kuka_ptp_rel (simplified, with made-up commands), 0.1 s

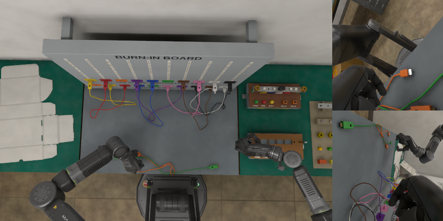R joints 10 75 -29 103 136 -45 -150, 411 -294 163, 73 34 -59, -43 90 0, 16, tips 17 25 106, 17 69 108, 7 44 74, -10 40 66, -21 39 60. L joints 55 56 -83 108 99 -76 -140, 296 188 62, 20 -38 -90, 98 6 19, 17, tips 17 -24 107, 17 -69 107, 6 -44 74, -10 -40 66, -21 -40 59. Torso joints 383. Base. Camera 384 61 1275, 13 -1 -99, 1 -100 1

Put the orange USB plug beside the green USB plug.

L: PTP_REL {A1 1.65, A2 -1.73, A3 -2.33, A4 -0.44, A5 -0.78, A6 -2.42, A7 0.20}
L: GRIP(16.7)
